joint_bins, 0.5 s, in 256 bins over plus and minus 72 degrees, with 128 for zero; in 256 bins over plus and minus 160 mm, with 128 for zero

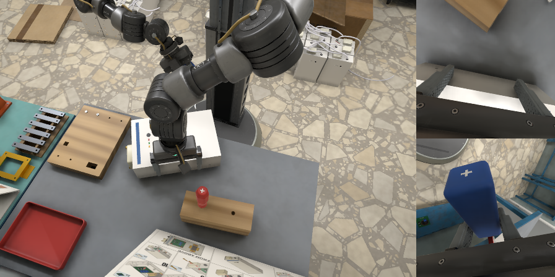R joints 11 37 -69 128 -34 -49 92, 225 -41 28, 13 62 -78, -44 74 51, 42. L joints 86 -1 -126 70 -57 2 16, 574 79 59, 9 6 -99, 54 -84 0, 109. Torso joints 882. Base. Camera 847 285 794, -47 -19 -86, -38 92 0

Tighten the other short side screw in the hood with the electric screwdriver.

135 151 136 127 124 149 129 74 128 128 128 129 128 128 128 253 128 128 128 128
